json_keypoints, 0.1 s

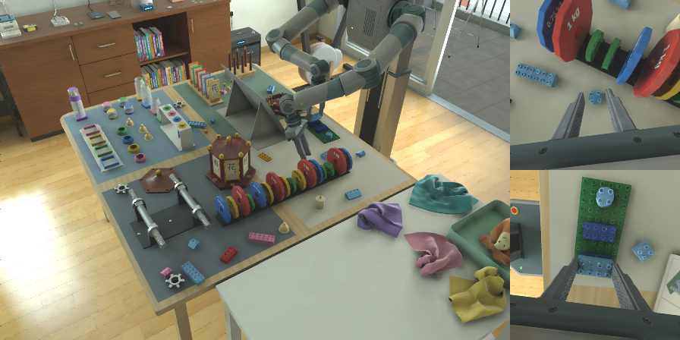R 457 80 841, 0 0 -100, 100 -7 0, 63. L 704 325 846, -20 32 -93, 84 54 0, 40. Base. Camera 1712 1479 2024, -41 -65 -64, -84 54 0
{"right": {"points": [457.0, 79.9, 960.9, 415.4, 82.6, 841.0, 497.7, 76.7, 840.8]}, "left": {"points": [728.2, 286.7, 956.9, 729.4, 341.4, 845.9, 678.4, 308.9, 845.8]}, "base": [0.0, 0.0, 0.000]}

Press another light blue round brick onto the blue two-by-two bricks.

{"right": {"points": [456.5, 79.0, 960.9, 419.8, 81.3, 841.0, 492.3, 76.2, 840.7]}, "left": {"points": [728.3, 285.1, 957.0, 729.3, 339.8, 846.0, 678.4, 307.3, 845.9]}, "base": [0.1, -0.1, 0.000]}
